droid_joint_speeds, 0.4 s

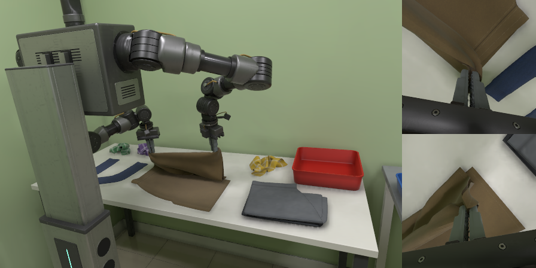R joints 66 52 -95 122 -71 -36 4, 409 -314 193, 20 0 -98, -48 -87 -10, 4. L joints 10 -9 -19 96 -29 -104 -111, 456 61 137, 11 -1 -99, -37 93 -5, 5. Torso joints 931. Base. Camera -682 -768 636, 86 41 -30, 40 -91 -8

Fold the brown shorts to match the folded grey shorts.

[-0.31, -0.02, -0.13, -0.10, 0.19, -0.05, 0.00, 0.95, -0.14, 0.00, 0.00, -0.08, 0.06, 0.03, 0.10, 1.00, 0.000, 0.000, 0.000, 0.000]
